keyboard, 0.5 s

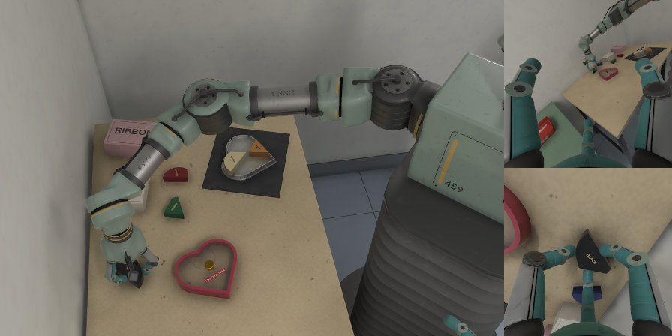R -285 1115 625, 0 100 0, -99 0 13, 41, tips 0 -29 146, 25 14 147, -25 14 147. L 260 854 303, -84 7 54, 53 -12 84, 142, tips 0 82 147, 71 -41 147, -71 -41 147. Base. Camera 1139, -1 77 63, 100 1 0

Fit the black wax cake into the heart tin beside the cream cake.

R> d1 r15 w1 x16 thumb 0 2 -1 index -2 -1 -1 middle 1 -1 0
